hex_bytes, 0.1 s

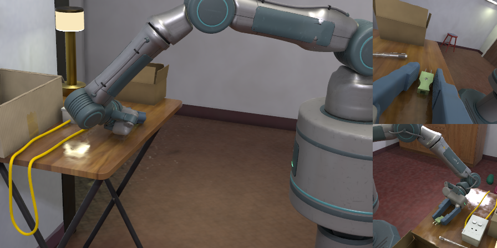R -109 486 1382, 47 35 81, 86 3 -51, 32. Camera 505, 2 34 94, 100 -4 0

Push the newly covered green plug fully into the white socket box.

800800800800800800B29
